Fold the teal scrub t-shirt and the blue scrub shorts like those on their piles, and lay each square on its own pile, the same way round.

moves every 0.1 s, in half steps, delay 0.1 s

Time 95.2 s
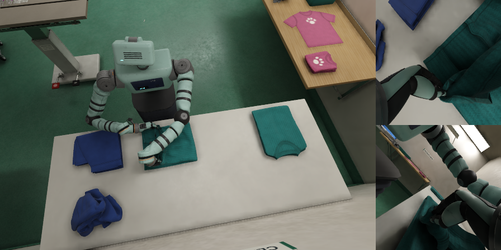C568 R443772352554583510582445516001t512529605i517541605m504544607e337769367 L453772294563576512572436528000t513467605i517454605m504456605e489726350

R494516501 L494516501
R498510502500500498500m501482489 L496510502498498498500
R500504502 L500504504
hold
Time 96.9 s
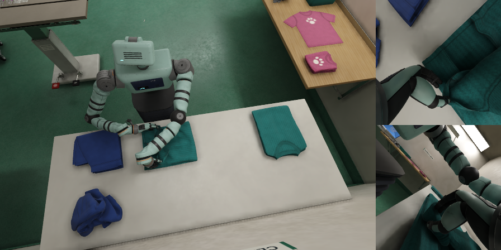C568 R441775351554584510582445515031t513517604i517561606m503561605e335770370 L451775294565575512569434531031t513483605i517439605m504439606e484727351

L502496504
hold
hold
R498492502499500506500t500495500i500506500m500506500 L498492504499500506500t500506500i500495500m500494500
R492488501499500512500t500491500i500510500m500510500 L492488503499500512500t500510500i500490500m500490500
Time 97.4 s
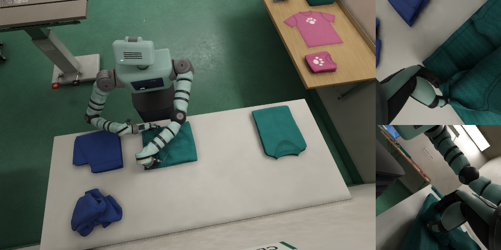C568 R440774351553584510583446515031t513517604i517561606m503561605e335770370 L451775294565575512569435531031t513482604i517439605m504439606e484727351

R490484499496500518500t500491500 L492484503496500520500
R490482499495500522500e499466462 L491480505495500524500
R496478502497500526500e506462452 L495478507495500528500
R502474502497502528500 L499474510494500532500
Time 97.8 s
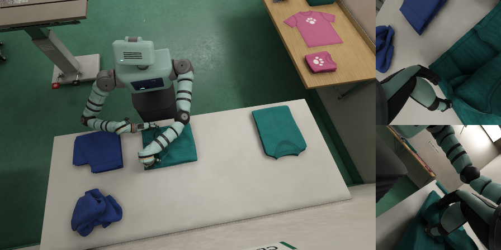C568 R437771350538592507591462517050t513508604i517571606m503571605e334761360 L448772294550586509580450533050t513492604i518429605m504429606e492729351

R506472501497506528500 L505472511496500532500
R508472501497508528500 L509470511496500532500
R510472501497508524500 L511470511494500530500
R512474499497506522500 L513472512495500526500
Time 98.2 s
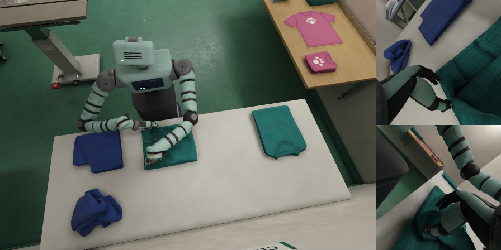C568 R438766350520598504597479513050t513508604i517571606m503571605e337752350 L448767296531595506589469534050t513492604i517429605m504429606e501732352

R514480502498504518500 L513478512498500520500
R512484503499504512500 L511482509498500516500
R508490503499502506500
hold
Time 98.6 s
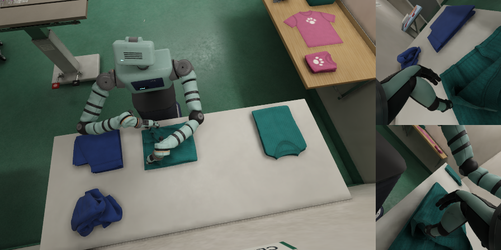C568 R440763350509600502599491510050t513508604i517571606m503571605e344743342 L450763297517598503592483535050t513492604i517429605m504429606e510735355

R500496502
L500496502
hold
hold
R502496502500500502500t500506500i500496500m500495500 L509496507500500502500t500494500i500506500m500505500
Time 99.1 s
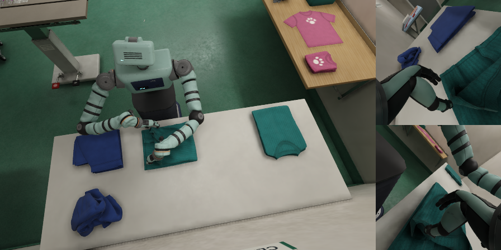C568 R440763350509600502599491510050t513508604i517571606m503571605e344743341 L450763297517598503592483535050t513492604i517429605m504429606e510735355

R504496502500502502500 L518494514499502506500i500510500
R508494503500502502500i500496500m500495500 L528494517499502508500t500494500i500505500m500505500
R509494505498502504500t500504500i500495500m500496500 L534494520499502510500t500495500i500505500m500506500
R512494503498504504500t501509499i500494499m500497499 L537494525497504512500m500506500
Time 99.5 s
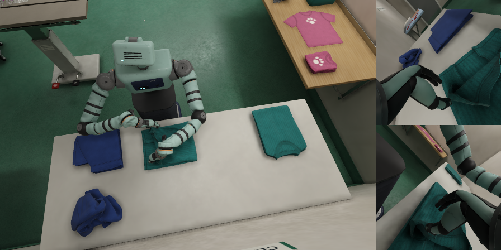C568 R441762350507600502599492509041t513513604i517567606m503566605e346742340 L453762299514599502593486534039t513487605i517437605m504434606e515737357

R512494503500504504500t500501500i500498500m500498500 L539494525497504512500t500501500i500501500m500501500
R512494503500504504500t500508499i500494499m500496499 L541494525499504512500t500491499i500507499m500503499
R514496504500504504500t499497500i500501500m500500501 L539496525501504512500t500498500i500501500m500501500
R514496504500504504500 L538498523499506512500t500493499i500505499m500504499
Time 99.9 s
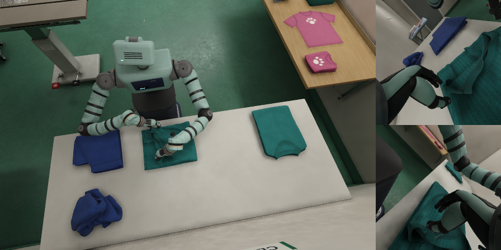C568 R443762350504600501600496506032t513518604i517562605m503563605e349740338 L462762304504600500595496532032t513484604i517440605m504438605e525741363

R514496504500504504500t500496501 L538498521499504512500t500502500i500498500m499500500
R516496504500504504500 L538496521499504512500
R516498502500504504500 L538498521499504512500
R518500502497504506500 L538502521499502510500m500499500
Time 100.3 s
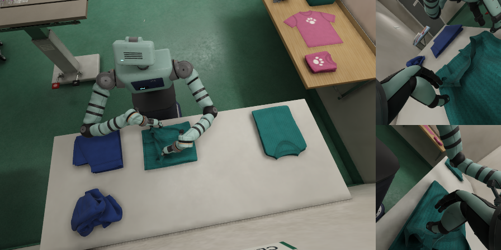C568 R447761350501600500600499502035t513516605i517563605m503563606e355738335 L471761309494600498596507528028t513481604i517441605m503440605e534746371

R520500504497502508500 L540506521499502510500
R522504505499500508500 L540514523499502510500
R524508503499500508500 L540522521499500510500
R520512502497500510500 L532526518499500510500
